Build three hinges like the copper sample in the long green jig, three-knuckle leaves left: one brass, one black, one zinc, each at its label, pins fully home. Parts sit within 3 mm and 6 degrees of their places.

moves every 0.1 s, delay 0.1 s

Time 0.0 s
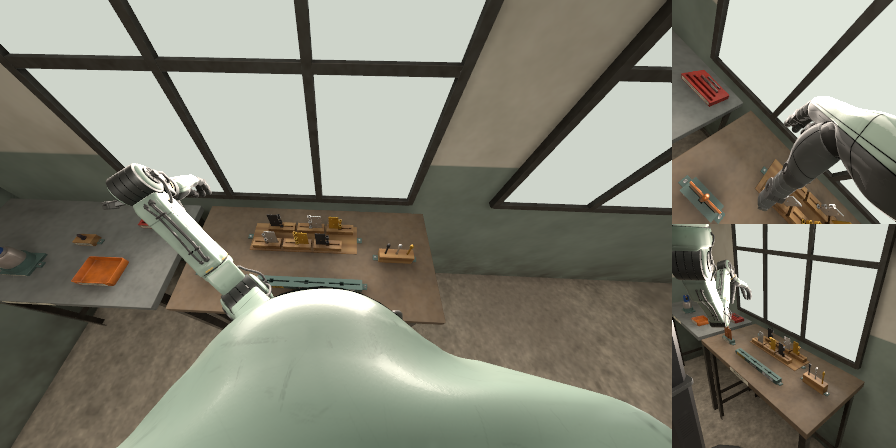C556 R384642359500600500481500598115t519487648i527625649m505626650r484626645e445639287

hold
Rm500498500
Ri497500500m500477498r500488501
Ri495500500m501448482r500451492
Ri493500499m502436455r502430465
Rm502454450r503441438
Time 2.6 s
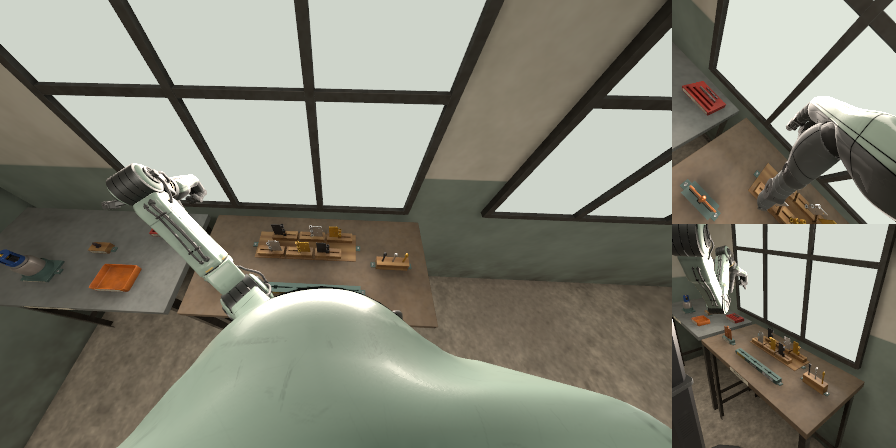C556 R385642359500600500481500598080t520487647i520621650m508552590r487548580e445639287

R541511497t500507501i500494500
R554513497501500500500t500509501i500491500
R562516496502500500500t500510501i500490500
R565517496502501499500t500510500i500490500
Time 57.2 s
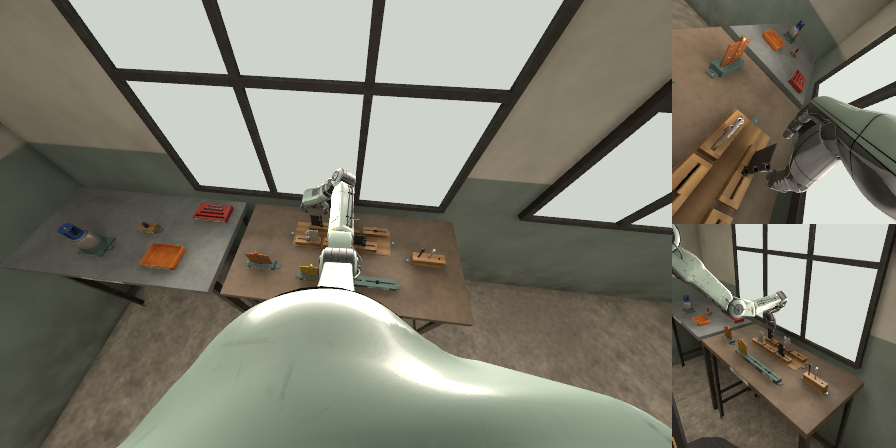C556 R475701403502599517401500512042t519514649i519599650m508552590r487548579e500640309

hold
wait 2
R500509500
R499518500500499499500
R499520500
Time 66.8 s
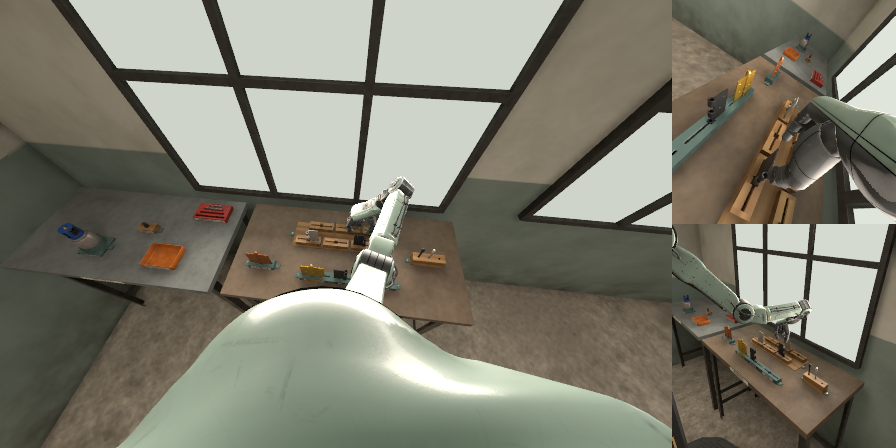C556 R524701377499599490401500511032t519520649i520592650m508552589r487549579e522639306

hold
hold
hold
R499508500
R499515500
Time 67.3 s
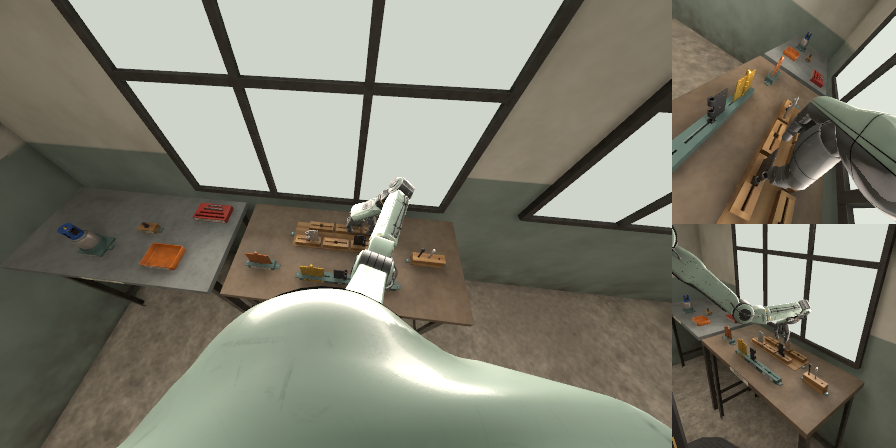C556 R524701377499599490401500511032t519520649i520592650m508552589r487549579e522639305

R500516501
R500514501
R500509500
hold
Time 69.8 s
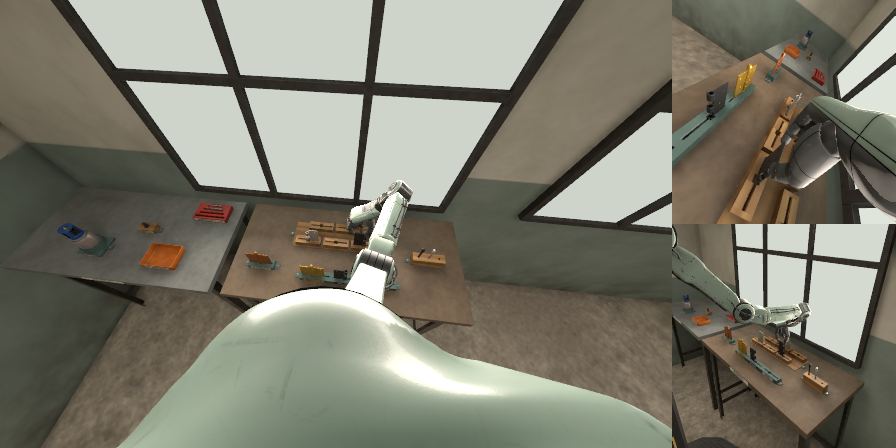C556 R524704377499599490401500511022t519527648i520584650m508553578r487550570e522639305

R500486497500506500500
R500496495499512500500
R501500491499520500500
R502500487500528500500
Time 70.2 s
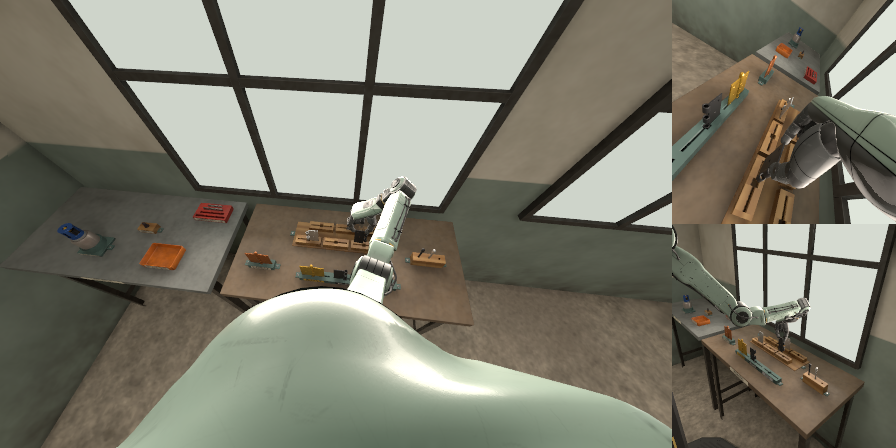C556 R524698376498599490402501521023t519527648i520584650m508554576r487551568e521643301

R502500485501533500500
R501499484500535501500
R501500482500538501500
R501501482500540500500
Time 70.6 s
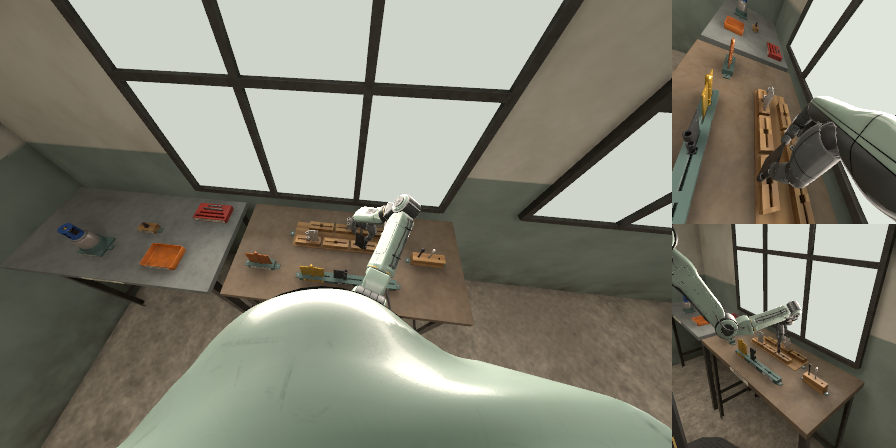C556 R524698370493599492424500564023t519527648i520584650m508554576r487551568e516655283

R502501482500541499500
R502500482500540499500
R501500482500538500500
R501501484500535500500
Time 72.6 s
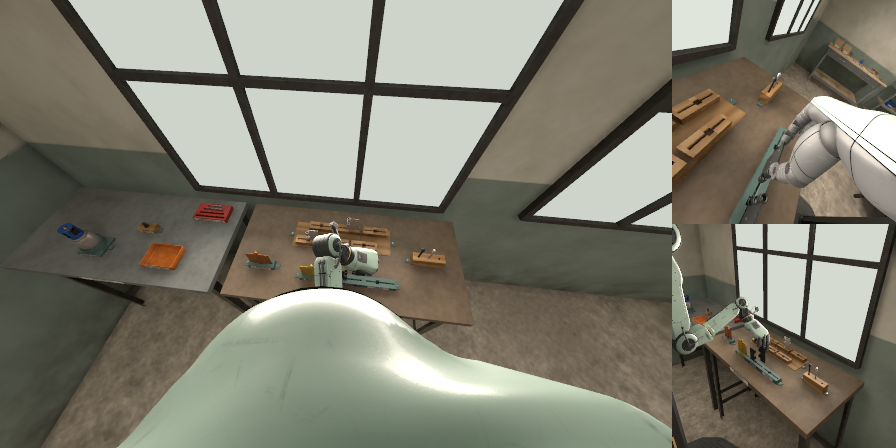C556 R523700336501599512600500491023t519527648i520584650m508554576r487551568e496665244

R494512496499501501500
R497508498
R499503499
Rt502507499r500501499
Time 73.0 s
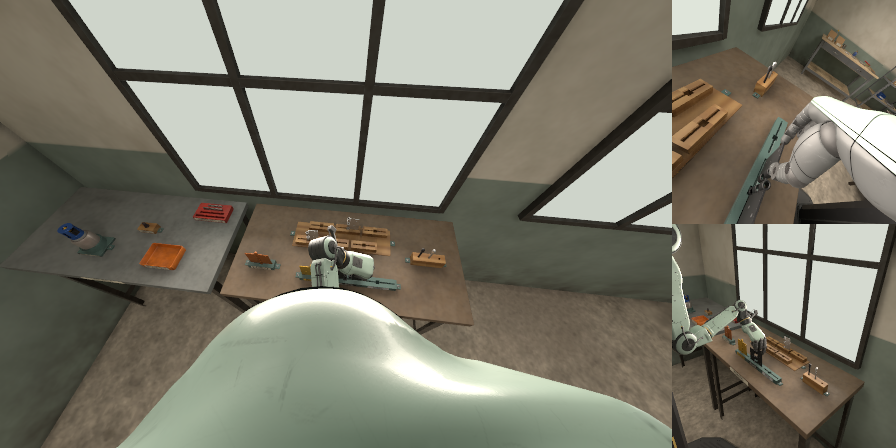C556 R520705334501599511599500487023t519527648i520584650m508554576r487551568e496665243

hold
hold
hold
hold
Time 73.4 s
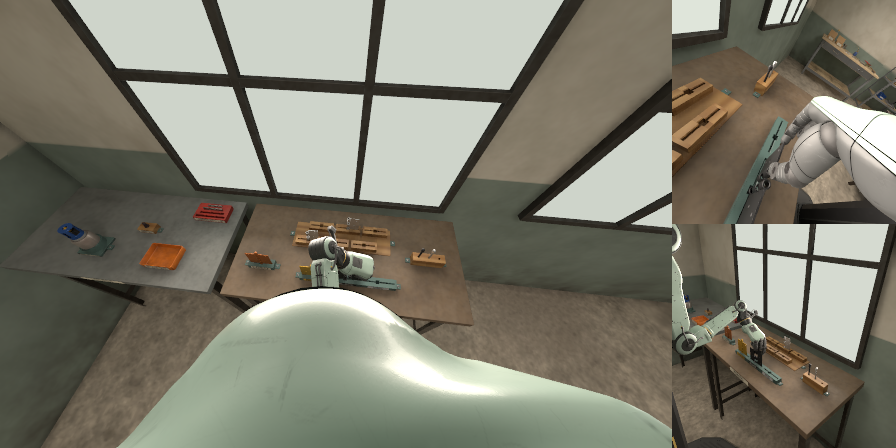C556 R520705334501599511599500487023t520527648i520584650m508554576r486552567e496665243

hold
hold
hold
hold
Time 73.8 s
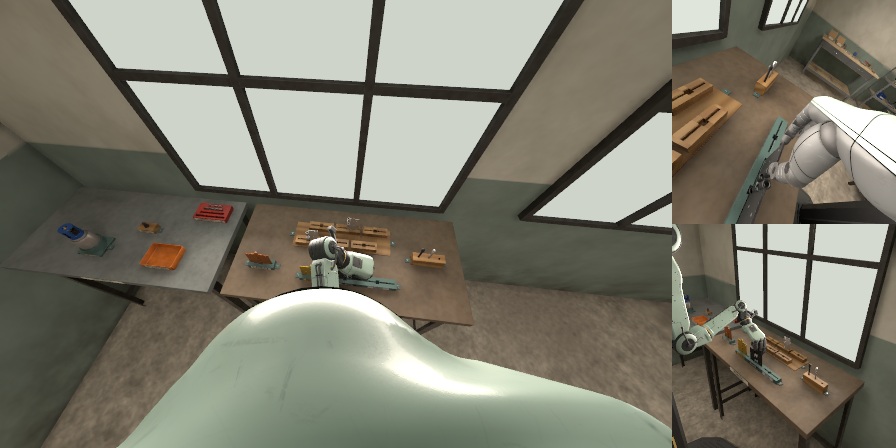C556 R520705334501599511599501487023t520526648i520584650m508554576r486552567e496665243

hold
R500500501
Rt500508499
hold
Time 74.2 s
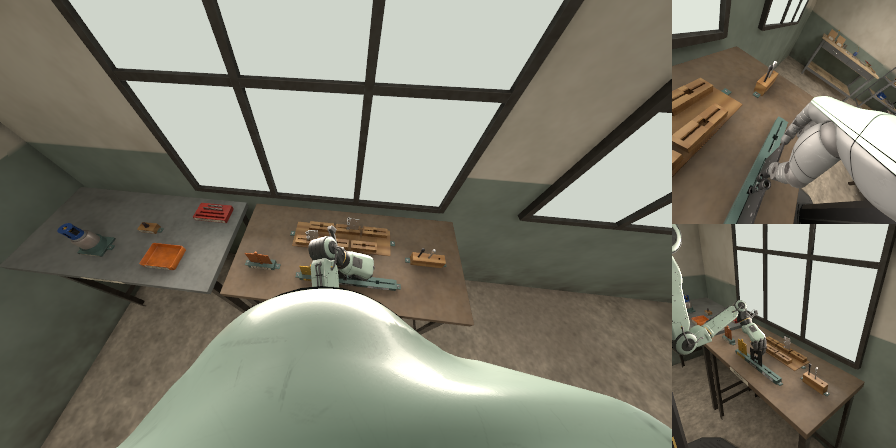C556 R520705334501599511599500487023t520526648i520584650m508554576r486552567e496665243

R501500500
R501501500
R500503500
R500504500
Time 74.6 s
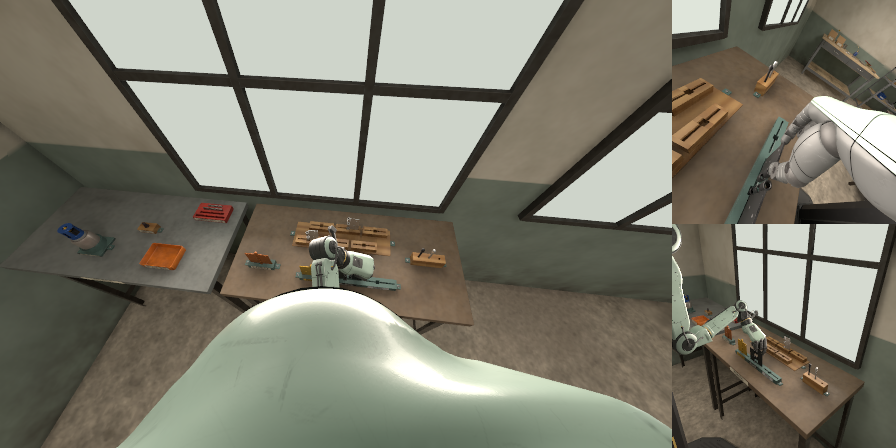C556 R521705334501599511599501487023t520527649i520584650m508554576r486552567e496665243

hold
hold
R500498500
R500495500
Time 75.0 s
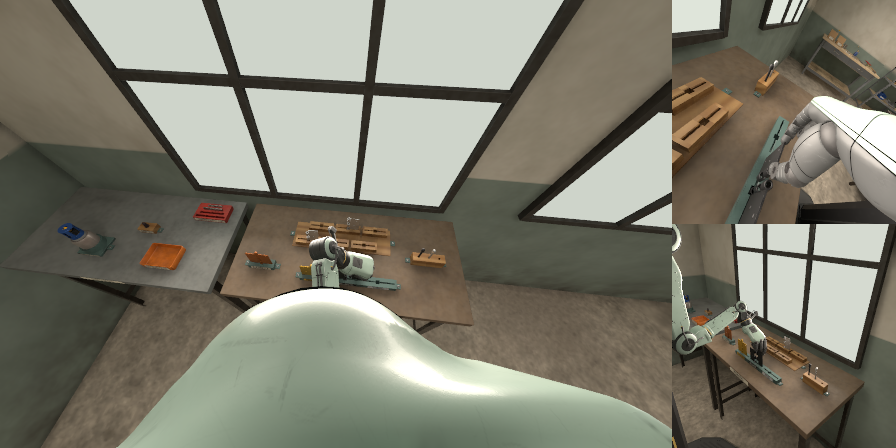C556 R521706334501599511599500487023t520527649i520584650m508554576r486552567e496665243

R500496500
hold
hold
hold
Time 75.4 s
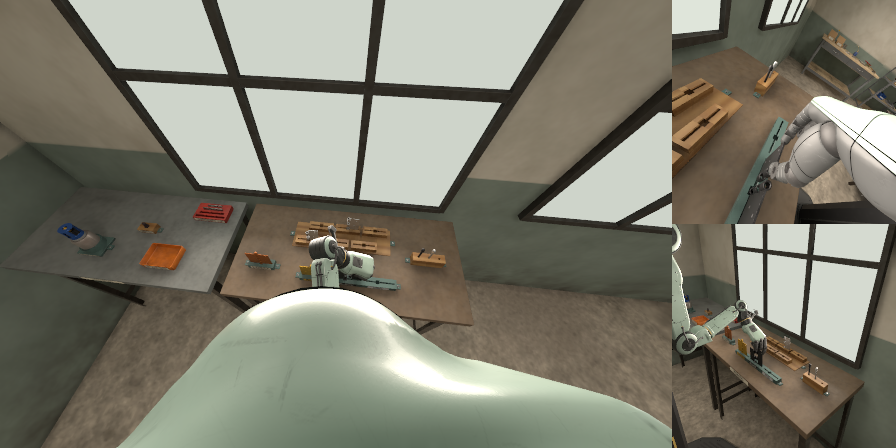C556 R521705334501599511599501487023t520527649i520584650m508554576r486552567e496665243

hold
hold
Rt499507499
hold
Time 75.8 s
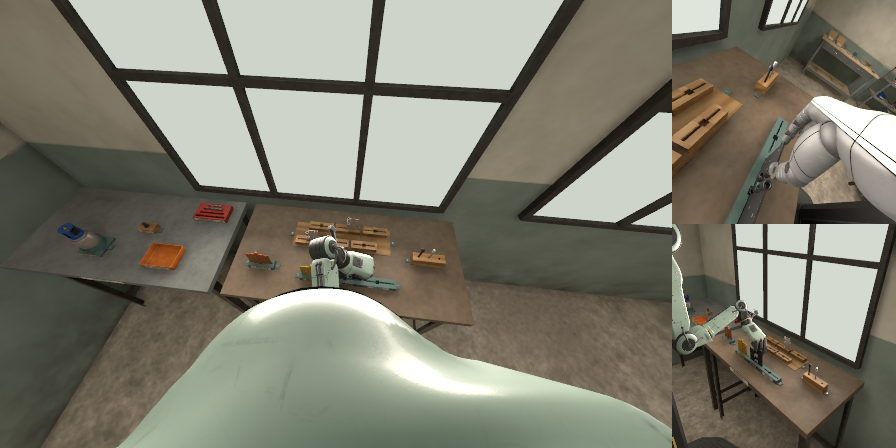C556 R521705334501599511599500487023t520527649i520584650m508554576r486552567e496665243

R500500499500499500500
R500500498
R500500498
R500501499
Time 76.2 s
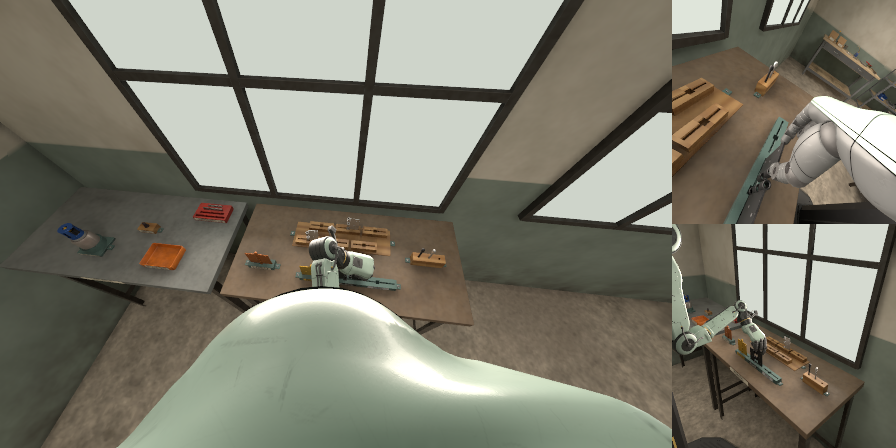C556 R521705334501599511599500488023t519527649i520584650m508554576r486552567e496665243

R500503500
R500504500
hold
hold
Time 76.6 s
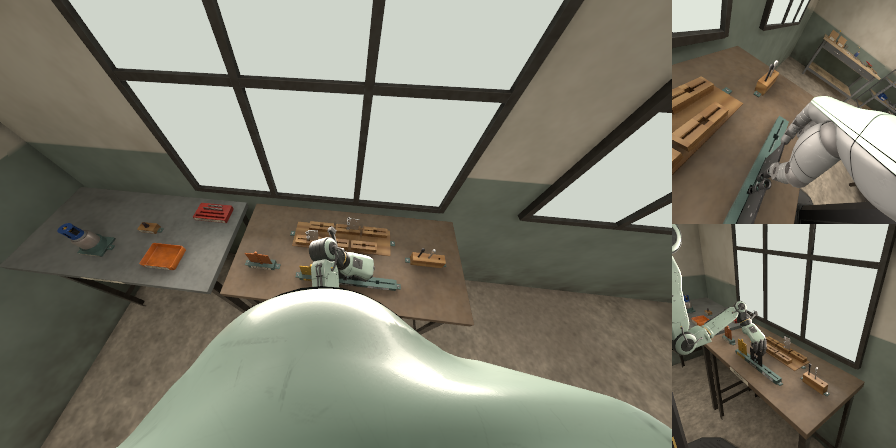C556 R521706334501599511599500488023t519527649i520584650m508554576r486552567e496665242

hold
R500504500
R499508500
R500509500
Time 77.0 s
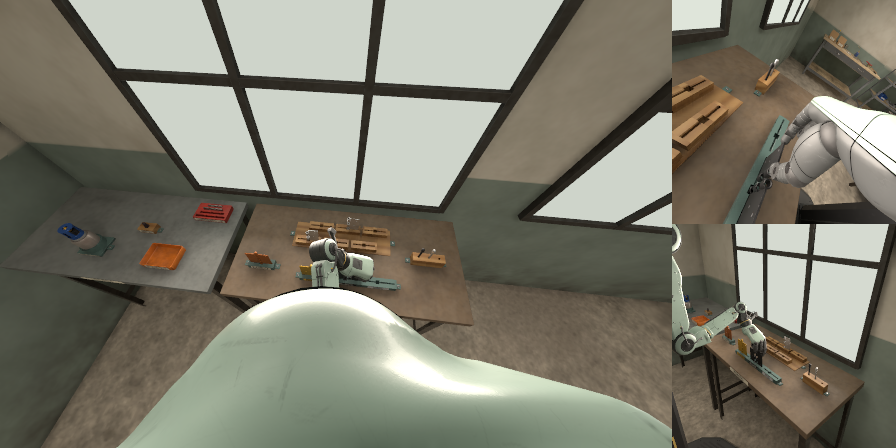C556 R521708334501599510599500488023t519527649i520584650m508554576r486552567e496665242

R500507500t501506499i500494499
R501504500t500502500i500498500
R501501500t500499500i500501500
hold
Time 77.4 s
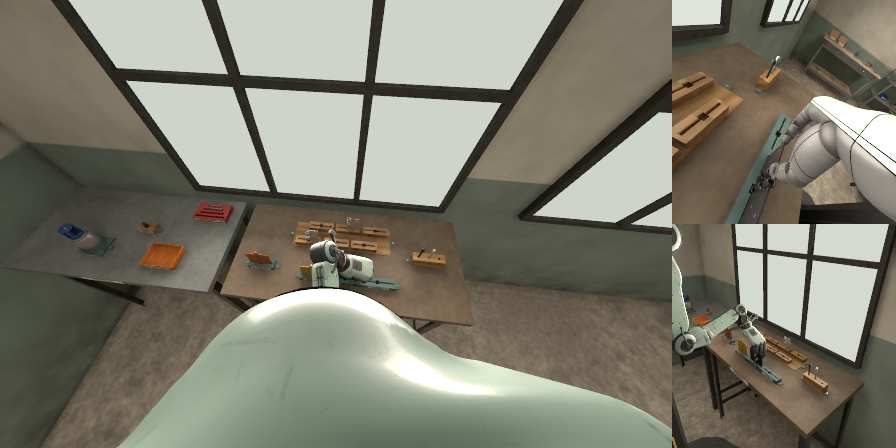C556 R521711334501599511599500488024t519526649i520584650m508554576r486552567e496665242

Rt500499500i500501500
Rt500499500i500501500
Rt500497500i500503500
R500498500500499499500
R500490500t500497500
R501483500500498501500
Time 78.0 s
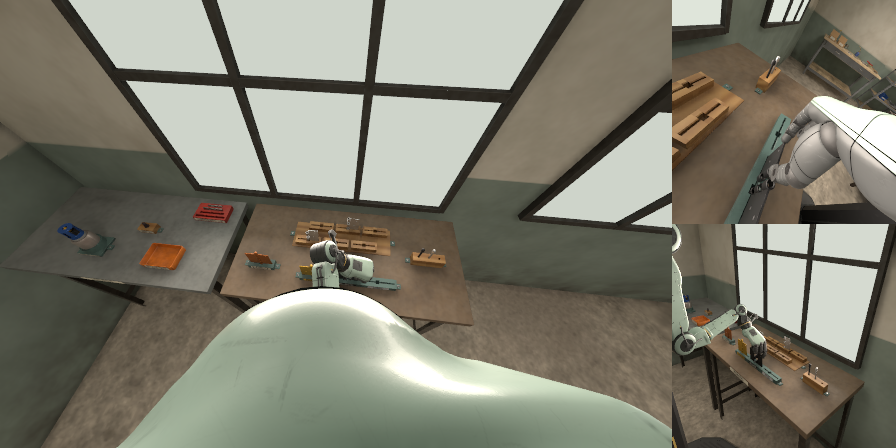C556 R521710334501599511599500489028t519523649i520588650m508554576r486552567e496665242

R503484498498488504500t501500500m500499505r500498505
R505489496495476506500t501501500m500498508r500497507
R506493495494472506500t501502500m500498509r500498509
R507496494494471506500m500500507r500499507
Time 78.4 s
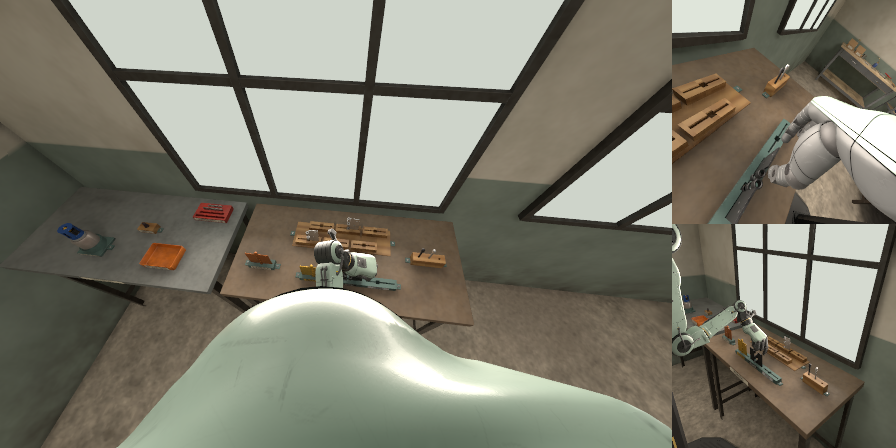C556 R522704333494600506600505508029t519522649i520588650m508552581r487550571e496665238

R507498494494471506500m500501505r500500505
R506499495494472506500m500501504
R506499495493472506500r500500502
R504503496494476504500
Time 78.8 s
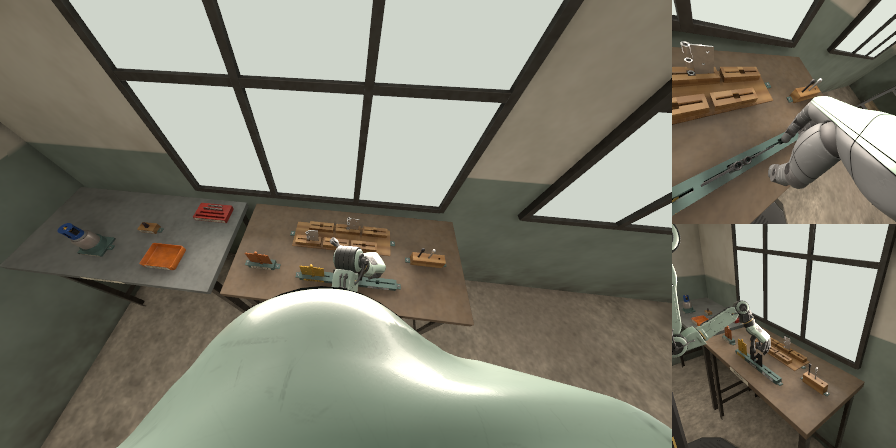C556 R524703330485598492586517548027t519524649i520588650m508552588r487549579e495665234

R502512498496485502500
R499524500498493501500
R497535500
R497539500
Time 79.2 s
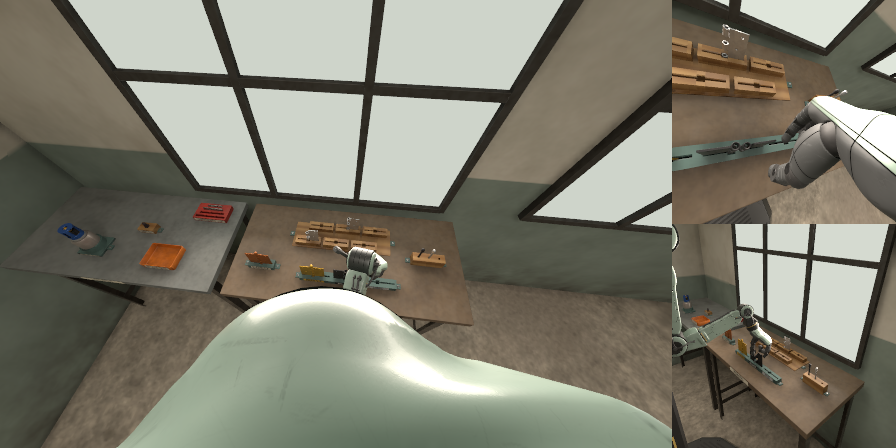C556 R525708328484597481570525567027t519524649i520588650m508552589r487549580e494665235

R497536500
R495527500
R490514500
R485504501
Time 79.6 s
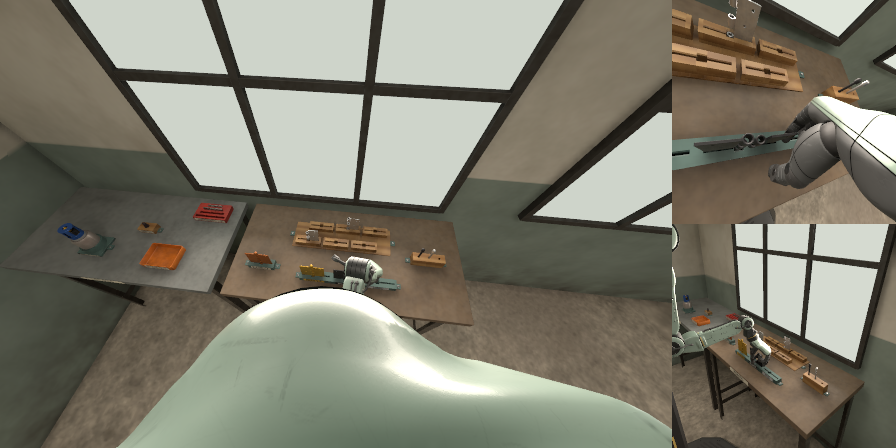C556 R524723328484597481570525567027t519524649i520588650m508552589r487549580e493664233

R484500502
R487500502
R493500501
hold
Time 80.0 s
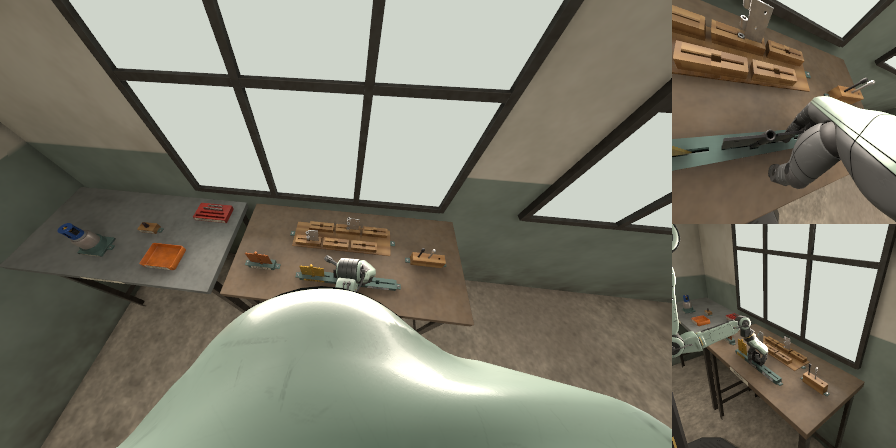C556 R517725329484597481570524567027t519524649i520589650m508552589r487549580e494664231

hold
hold
hold
hold
R507491499500499500500
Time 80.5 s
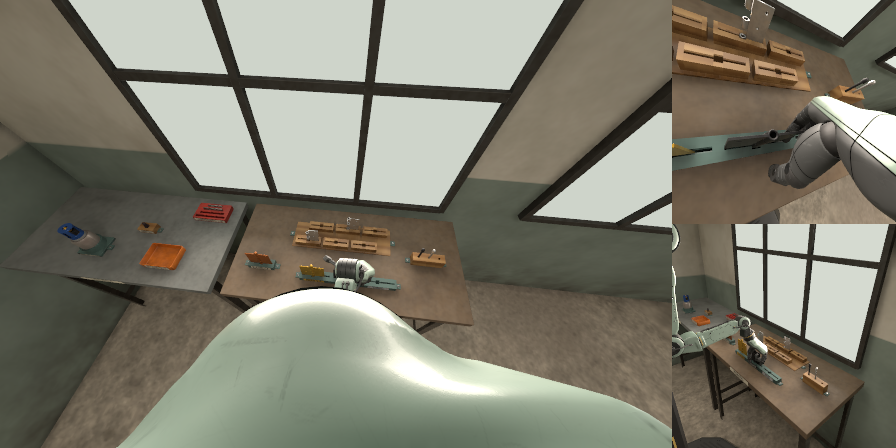C556 R517724329484597481570525567028t519524649i520589650m508552590r487549580e494664231

R513480498
R514466498
R514457499t500502500i500498500
R517461503501499499500t500505500i500495500
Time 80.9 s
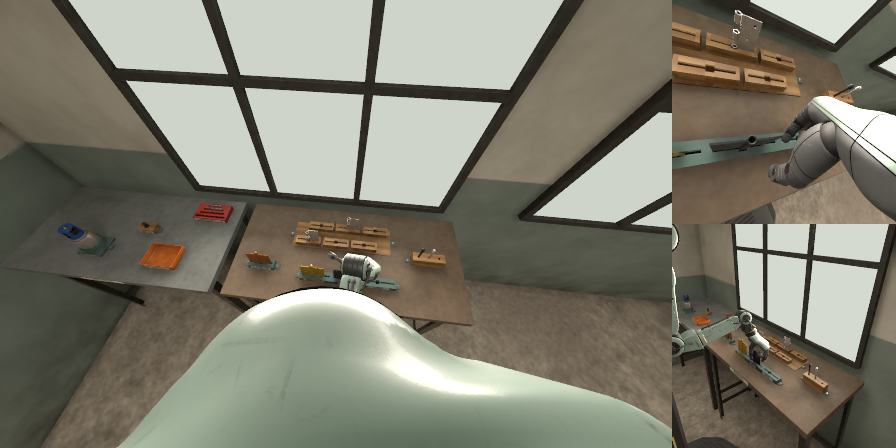C556 R522713328484597482570524568027t519524649i520589650m508552590r487549580e494664232

R522471507501497499500t500505500i500495500
R534482514503494498500t500505500i500495500
R547490521505492497500t500504500i501494500
R555494525507490496500t500504500
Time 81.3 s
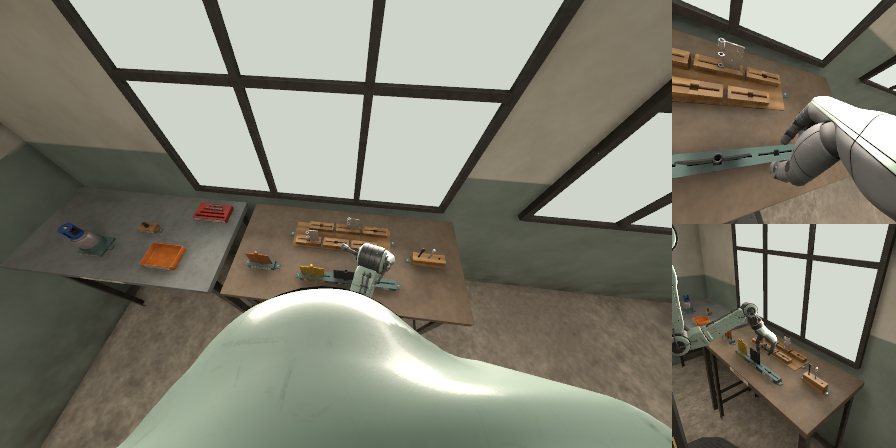C556 R535702333487598485565520573019t520529649i520583650m508552590r487549580e495665239

R559494526508489495500t500503499i500496499m500500499r500500499
R561493527508489495500t500501500i500499500m499500500r500499500
R561493527508489495500t500501500
R561493527508489494500m500500501
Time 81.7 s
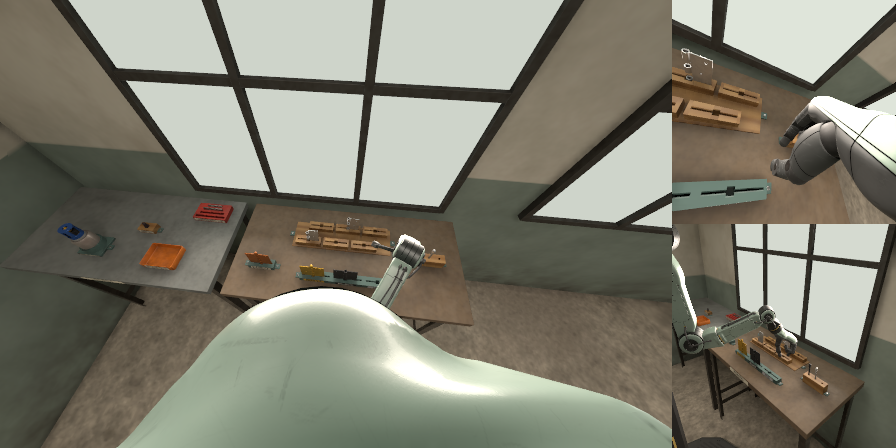C556 R561699345495600494553508585014t520532648i521579650m508552589r487548580e502664252

R558493526508490495500
R550495523508491496500r500501500
R540497518506493496500
R524504511504496497500
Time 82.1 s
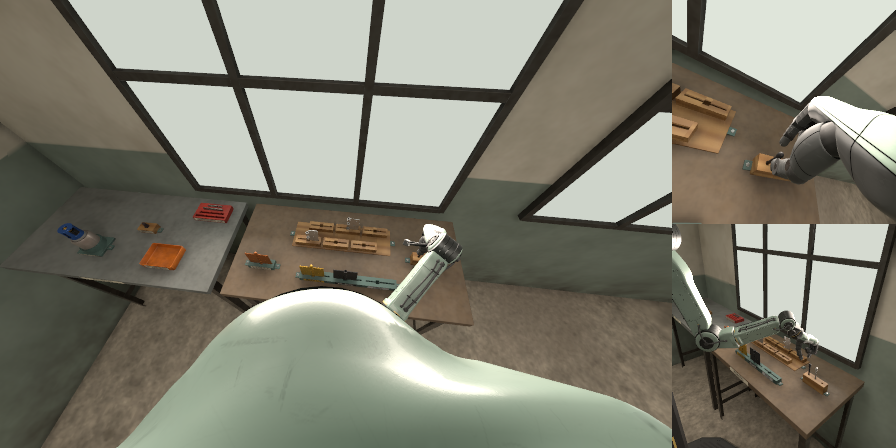C556 R586697356501600504539496592013t520533649i521579650m508552590r487548580e517661264

R510510505
R502509501501500499500
hold
hold
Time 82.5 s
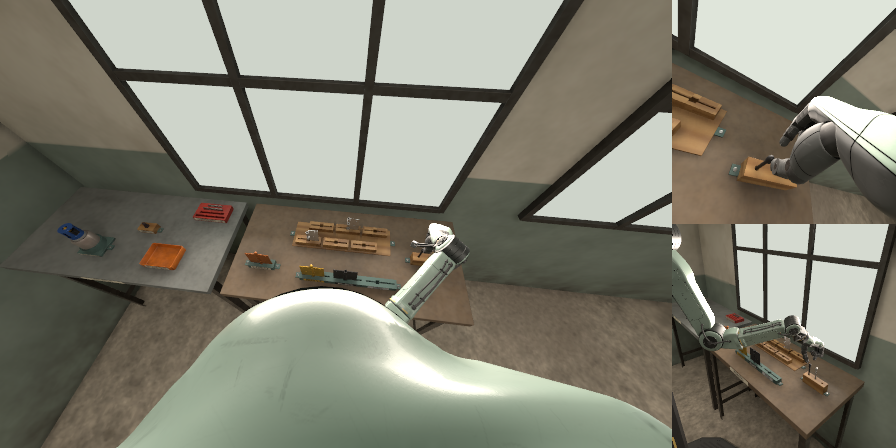C556 R591699358503600507537493593013t520533649i521579650m508552590r487549580e521659266

hold
R500500501
hold
hold
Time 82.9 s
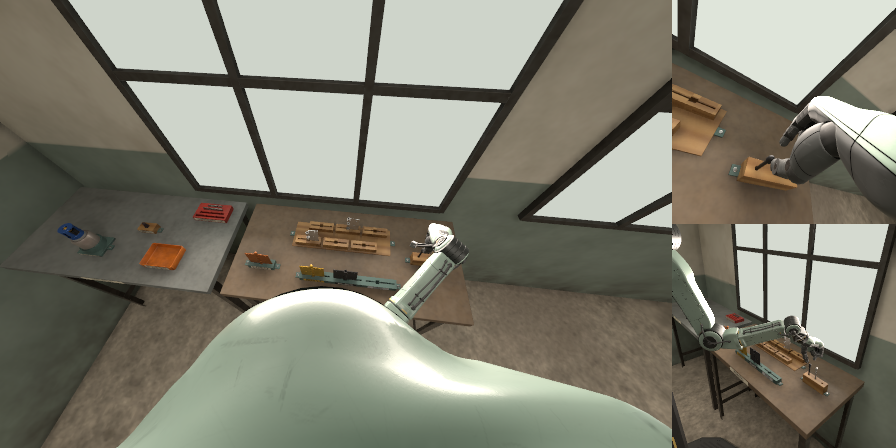C556 R590700359503600507537492593013t520533649i521579650m508552590r487549580e521659266

hold
R500508500
R500517500
R499520500
R500516500
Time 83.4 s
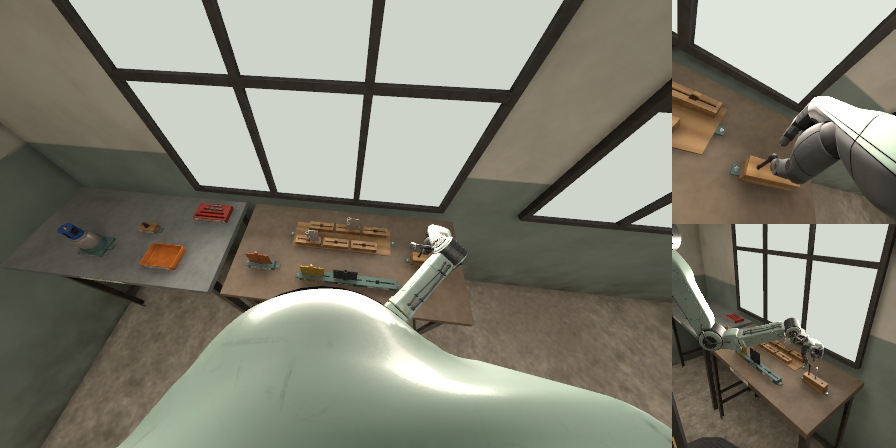C556 R591703359503600507537492593013t520533649i521579650m508552590r487549580e520659266

R500509500
hold
hold
Rt500502500i500498500
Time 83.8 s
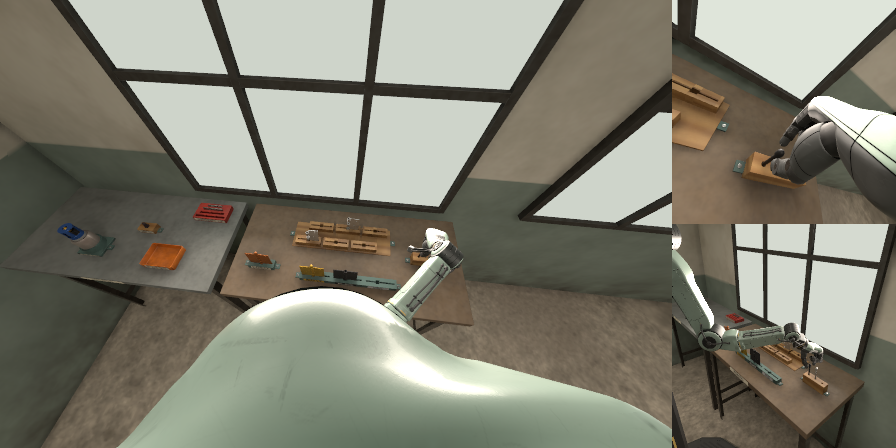C556 R590708359503600507537492593013t520533649i521579650m508552590r487549580e520659266

Rt499505500i500495500
Ri500495500
Rt500504500i501494500
Rt500504500i500494500
Rt500504500i500494500
